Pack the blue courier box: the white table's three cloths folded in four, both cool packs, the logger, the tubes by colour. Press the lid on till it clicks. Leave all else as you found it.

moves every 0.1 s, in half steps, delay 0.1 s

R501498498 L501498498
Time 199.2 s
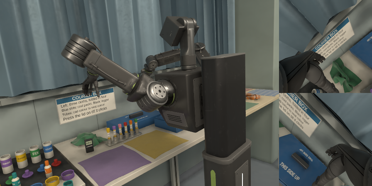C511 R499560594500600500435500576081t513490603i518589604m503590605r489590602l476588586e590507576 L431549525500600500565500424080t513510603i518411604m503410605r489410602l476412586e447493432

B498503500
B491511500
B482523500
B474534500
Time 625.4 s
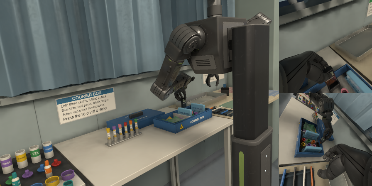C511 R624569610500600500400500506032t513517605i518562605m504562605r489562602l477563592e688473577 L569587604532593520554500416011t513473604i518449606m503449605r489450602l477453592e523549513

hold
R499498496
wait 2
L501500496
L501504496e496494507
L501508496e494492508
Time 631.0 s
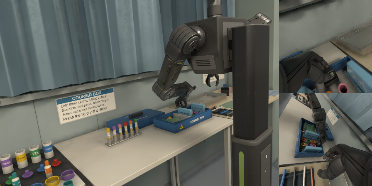C511 R624568610500600500400500506032t513517605i518562605m504562605r489562602l477563592e688473577 L569602604529593524560502420015t512476605i518448606m504448605r490449602l478452592e525549513

Lt500502500i500497500m500497500r500496500l500496500
Lt500503499i500496499m500495500r500493500l500493500
Lr500493500l500493500
Lt500501500i500498500r500493501l499494500
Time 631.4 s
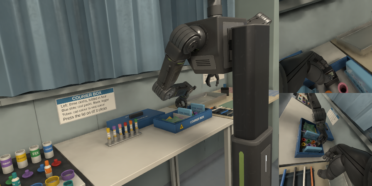C511 R624568610500600500400500506032t513517605i518562605m504562605r489562602l477563592e688473577 L569602604529593524560502420021t512478604i518444605m504444605r490446601l478445592e525549513

Lm500497500r500493501
L498492501m500498501
L498478499r499494502
L494456495498502501500r499493502l500499500e481486508
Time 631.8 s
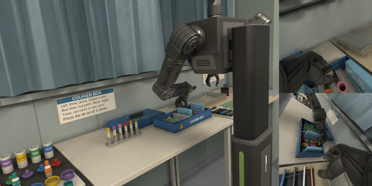C511 R624568610500600500400500506032t513517605i518562605m504562605r489562602l477563592e688473577 L568601604529593524560502420023t512478605i518443606m504441605r490441602l477442592e525549513

L488434489497506503500m500501500r500498501e464476511
L475424478494510506500t500502500i500498500m500500499r500501499l500498500e440464510
L455424463490516509500r500503499e421460501
L439438450488520510500t500502500i500498500m500498500r500501499l500498500e412462485
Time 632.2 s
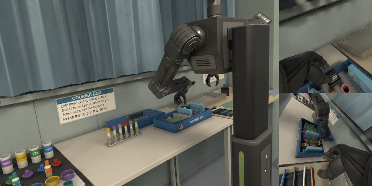C511 R624569610500600500400500506032t513517605i518562605m504562605r489562602l477563592e688473577 L565590602528594521556502417025t512479605i518442606m504442605r489440602l477440592e517545514

L428456443489518512500e413470470
L422472438491516511500t501502500i500499500r500499500l500498500e418474458
L419482435493514511500e420478451
L416488431493512511500t500502500i500498500m500499500r500499500e422478442
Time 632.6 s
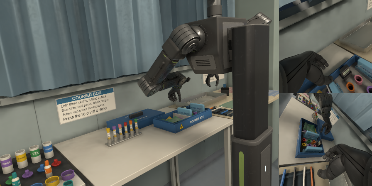C511 R624568610500600500400500506032t513517605i518562605m504562605r489562602l477563592e688473577 L554585593524596514548501413028t513481605i518440606m504440605r489440602l477438592e504541509

L411490429495510510500l500499500e424476435
L409492427495508510500t500501500m500498500r500499500l500499500e426474429
L406494424494508508500m500499500r500499500l500499500e429472424
L403494423496508507500t500501500i500499500m500499500r500499500l500499500e431468419
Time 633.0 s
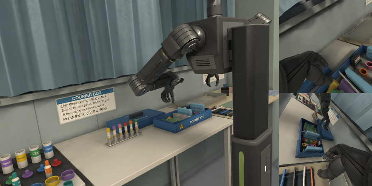C511 R624568610500600500400500506032t513517605i518562605m504562605r489562602l477563592e688473577 L540584582519598510544500410031t513482605i518439606m504438605r489439602l477437592e492537498

L403494423496508507500e434464414
L403494423496508507500t500501500m500499500r500499500l500499500e440462412
L401496423496506507500e447460409
L401496423496506507500e453456408
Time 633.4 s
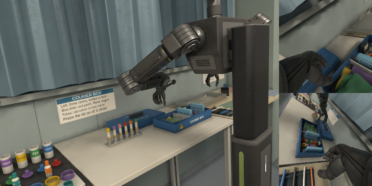C511 R624569610500600500400500506032t513517605i518562605m504562605r489562602l477563592e688473577 L524583570516599507540500408033t512483605i518438606m504438605r489437602l477436592e482532484

L401498423496506507500e459454406
L404498425496508507500e464452409
L404498427498508507500e471450411
L404498427498508507500
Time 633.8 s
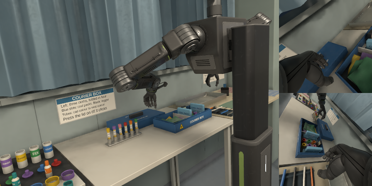C511 R624569610500600500400500506032t513517605i518562605m504562605r489562602l477563592e688473577 L509583559512599505537500407033t512483605i518438606m503437605r489437602l477436592e476524469

L404500427498510507500
L404500427496510507500
L405500429496510507500
L405502429497510509500
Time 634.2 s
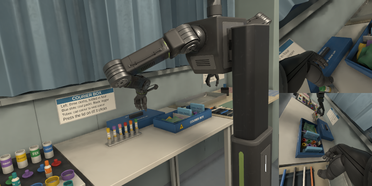C511 R624568610500600500400500506032t513517605i518562605m504562605r489562602l477563592e688473577 L494583548508600503532500405033t512483605i518438606m503437605r489437602l477436592e474517456

L403502429499512509500
L403504429499512509500
L403504429498512507500
L403506429498510507500
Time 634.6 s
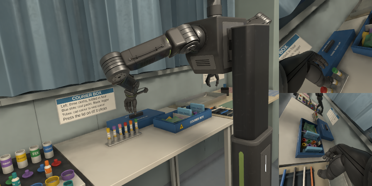C511 R624568610500600500400500506032t513517605i518562605m504562605r489562602l477563592e688473577 L479584537504600501525500403033t513483605i518438606m503437605r489437602l477436592e474510445

L404506431500508506500
L406508432500508506500
L407508434
L407512436499504504500
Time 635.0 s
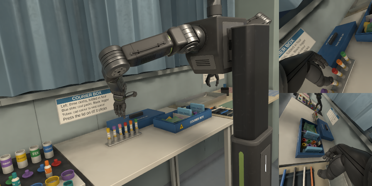C511 R624568610500600500400500506032t513517605i518562605m504562605r489562602l477563592e688473577 L464585526501600501521500402033t513483605i518438606m503437605r489437602l477436592e476505439

L405514437
L411524441499502502500e499494498
L424540450e497504509
L445550464
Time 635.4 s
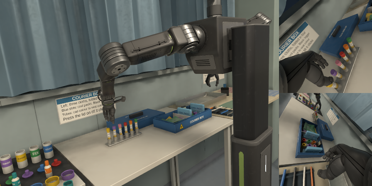C511 R624568610500600500400500506032t513517605i518562605m504562605r489562602l477563592e688473577 L451589517501600500519500402033t513483605i518438606m503437605r489437602l477436592e476503437

L468554478
L486544490
hold
L499512498
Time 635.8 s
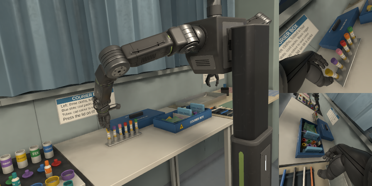C511 R624568610500600500400500506032t513517605i518562605m504562605r489562602l477563592e688473577 L447596515500600500519500402033t513483605i518438606m503437605r489437602l477436592e475507440

hold
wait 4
L502498499
L502498501
hold
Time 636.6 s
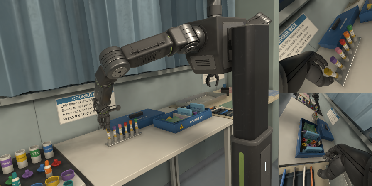C511 R624568610500600500400500506032t513517605i518562605m504562605r489562602l477563592e688473577 L446597515500600500519500402033t513483605i518438606m503437605r489437602l477436592e475507440

hold
hold
Lt500496500i500504500m500503500r500502500l500503500
Lt500494500i500506500m500505500r500505500l500505500
Li500506500m500505500l500505500
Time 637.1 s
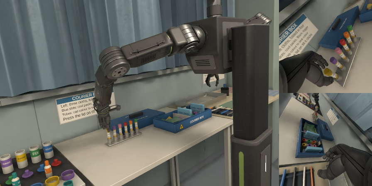C511 R624568610500600500400500506032t513517605i518562605m504562605r489562602l477563592e688473577 L447596515500600500519500402029t513481605i518440606m504439605r489438602l477437592e475507440

Lt500495500i500506500m500505500r500505500l500505500
Lt500495500i500506500m500505500r500505500l500505500
Li500506500m500505500r500505500l500505500
Lt500495500i500506500m500505500r500505500l500505500
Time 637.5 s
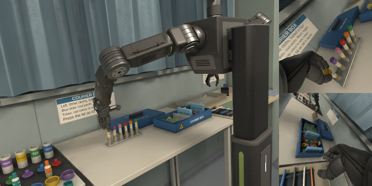C511 R624568610500600500400500506032t513517605i518562605m504562605r489562602l477563592e688473577 L447596515500600500519500402016t513475605i518448606m504446605r489445602l477444592e475507440

Lt500500499i499501500m500505500r500505500l500505500
Lt500496499i499504499m500501500r500507500l500507500
Lt501489497i499506498m500501499r500506500
Lt501486496i500507497
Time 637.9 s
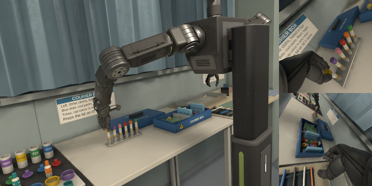C511 R624568610500600500400500506032t513517605i518562605m504562605r489562602l477563592e688473577 L447596515500600500519500402014t512475605i518450606m503449606r489452602l477451592e475507440

Lm500502498
Li500508497m500504498r500501500l500501500
Li499509497
hold
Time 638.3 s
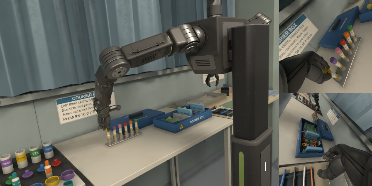C511 R624568610500600500400500506032t513517605i518562605m504562605r489562602l477563592e688473577 L447597515500600500519500402011t512473604i518450606m503447605r489455602l477453592e475507440

hold
L501496498t502488497
L501494498
L501490498m501505498
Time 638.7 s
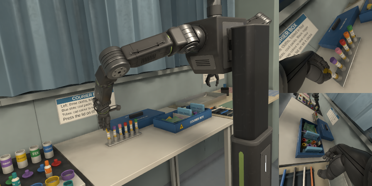C511 R624568610500600500400500506032t513517605i518562605m504562605r489562602l477563592e688473577 L447596515500600500519500402011t512473604i518450605m503448605r489455602l477454592e475507440

L501486498t502487496i499509497
L501484498
L501482498
L502482499i499510497
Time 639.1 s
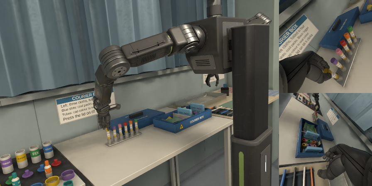C511 R624568610500600500400500506032t513517605i518562605m504562605r489562602l477563592e688473577 L447595515500600500519500402011t513473605i518450606m504448605r489455602l477454592e476506439

L502482499t501486495
L502482499
L502482499m500506498
L499482498t502485495
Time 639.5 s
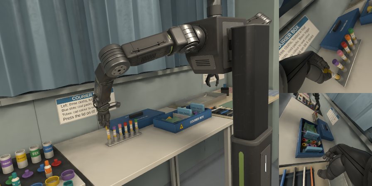C511 R624568610500600500400500506032t513517605i518562605m504562605r489562602l477563592e688473577 L447592515500600500519500402011t512473604i518450606m504448605r489455602l477454592e476505438

L499482498
L501482498
L502482499
L502482499
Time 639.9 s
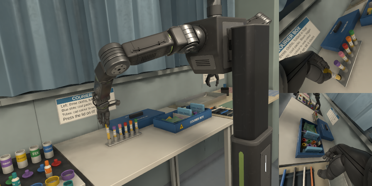C511 R624568610500600500400500506032t513517605i518562605m504562605r489562602l477563592e688473577 L447589515500600500519500402011t512473604i518450606m503448605r489455602l477454592e476503437

L502484499
L501484498
L501484498
L501484498
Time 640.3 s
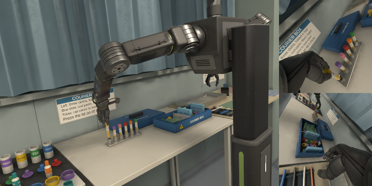C511 R624568610500600500400500506032t513517605i518562605m504562605r489562602l477563592e688473577 L447587515500600500519500402011t512473604i518450606m503448605r489455602l477454592e476503436

hold
L502492499
hold
hold
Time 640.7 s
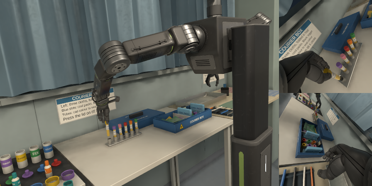C511 R624568610500600500400500506032t513517605i518562605m504562605r489562602l477563592e688473577 L447585515500600500519500402011t512473604i518450606m503448605r489455602l477454592e476502435

hold
L506486492
L514474485
L527458479
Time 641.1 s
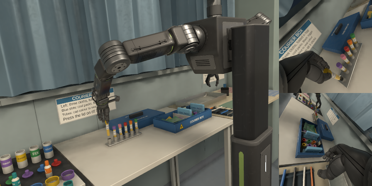C511 R624568610500600500400500506032t513517605i518562605m504562605r489562602l477563592e688473577 L447584514500600500519500402011t512473604i518450606m503448605r489455602l477454592e477501434

L541448477
L563446487500504500500
L582450502500506500500
L601458523500510500500
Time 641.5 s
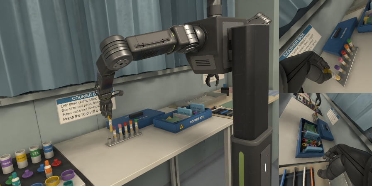C511 R624568610500600500400500506032t513517605i518562605m504562605r489562602l477563592e688473577 L455576512500600500518500402011t512473604i518450606m503448605r489455602l477454592e480498428

L614466536500510500500
L618476543502510499500
L616484544502510499500
L612488543502510499500
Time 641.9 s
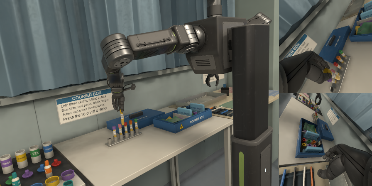C511 R624568610500600500400500506032t513517605i518562605m504562605r489562602l477563592e688473577 L473572518499600500513500401011t512473604i518450606m503448605r489455602l477454592e480498428

L609492542502510499500t501486496
L609494542499510498500e478516544
L608496544499508498500
L608496546500508500500
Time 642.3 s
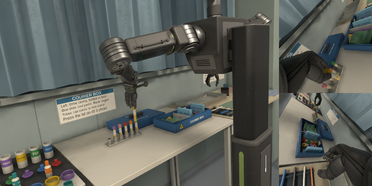C511 R624568610500600500400500506032t513517605i518562605m504562605r489562602l477563592e688473577 L489571526500600500508500400011t512473605i517450606m503448605r489455602l477454592e477500434

L606496547500508500500
L607496549502508499500
L607496549502508499500
L607496549501510498500e486544598
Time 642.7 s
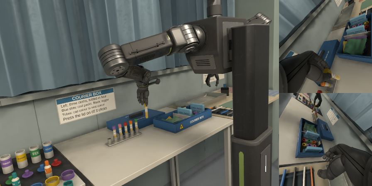C511 R624568610500600500400500506032t513517605i518562605m504562605r489562602l477563592e688473577 L506571533500600500504500400011t512473605i517450606m503448605r489455602l477454592e473506445

L607496549502510499500e490544605
L606496551500508500500
L606498551500508500500
L606498551500508500500
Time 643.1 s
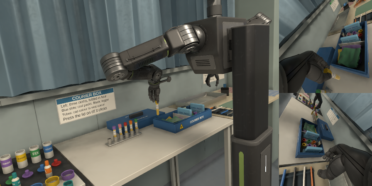C511 R624568610500600500400500506032t513517605i518562605m504562605r489562602l477563592e688473577 L522570542500600500499500400011t512473605i517450606m503448605r489455602l477454592e472514462

L606498551502508499500
L606496551502508499500e531544622
L606498551502508499500e537540622
L606498551500510500500
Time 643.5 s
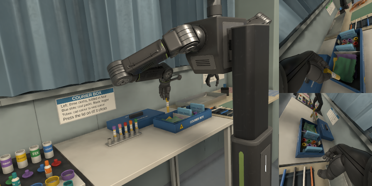C511 R624568610500600500400500506032t513517605i518562605m504562605r489562602l477563592e688473577 L538570550500600500495500400011t512473605i517450606m503448605r489455602l477454592e476521481

L604498554500510500500
L606498553502512499500e557516617
L606498553502512499500e559486626
L606500553502512499500e563462631
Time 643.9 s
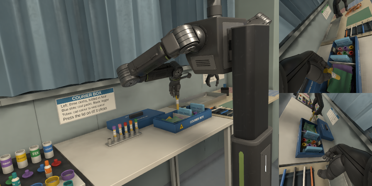C511 R624568610500600500400500506032t513517605i518562605m504562605r489562602l477563592e688473577 L555570559500600500489500401011t512473605i517450606m503448605r489455602l477454592e485524500

L606502553500512500500e568452628
L604504552500510500500e576464613
L600504553500508500500e583484594
L598504554502508499500e586500576
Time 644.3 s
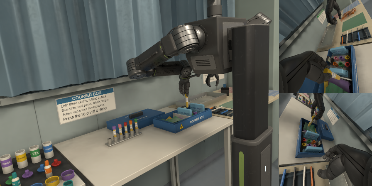C511 R624569610500600500400500506032t513517605i518562605m504562605r489562602l477563592e688473577 L571571568499600500483500401011t512473605i517450606m503448605r489455602l477454592e496519519

L596506554e591526558
L595518557e597560535
L590534556e604592512
L570552545e595604490
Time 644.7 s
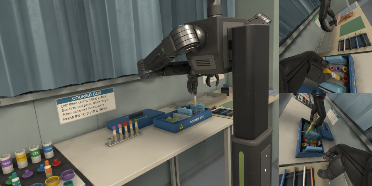C511 R624569610500600500400500506032t513517605i518562605m504562605r489562602l477563592e688473577 L586574578499600500481500402011t512473605i517450606m503448605r489455602l477454592e511525526

L547566532e577600470
L526568515e557588462
L510560505e540572459
L502542499e524548470
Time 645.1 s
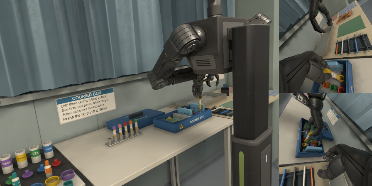C511 R624569610500600500400500506032t513517605i518562605m504562605r489562602l477563592e688473577 L592583582500600500481500402011t512473605i517450606m503448605r489455602l477454592e521539522

L499522498500500500500e513526481
hold
hold
L499500496
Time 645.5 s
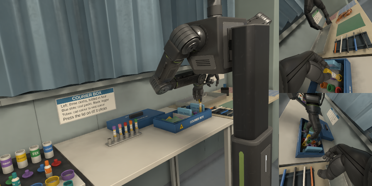C511 R624569610500600500400500506032t513517605i518562605m504562605r489562602l477563592e688473577 L592586582500600500481500402011t512473605i517450606m503448605r489455602l477454592e523543520

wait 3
L499498496
hold
L499498496
hold
hold
L499500496
L498502499501500498500e502510493
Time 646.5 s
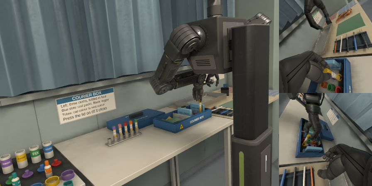C511 R624568610500600500400500506032t513517605i518562605m504562605r489562602l477563592e688473577 L592586582500600500481500402011t512473605i517450606m503448605r489455602l477454592e522543519

L496504501e504516486
L497506503503500495500e507520483
L497508503e507518483
L496512501
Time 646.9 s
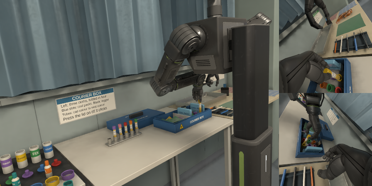C511 R624568610500600500400500506032t513517605i518562605m504562605r489562602l477563592e688473577 L592587582502600501481501402011t512473605i517450606m503448605r489455602l477454592e523545517

L498512499
L499512498
L499512498
L501512498
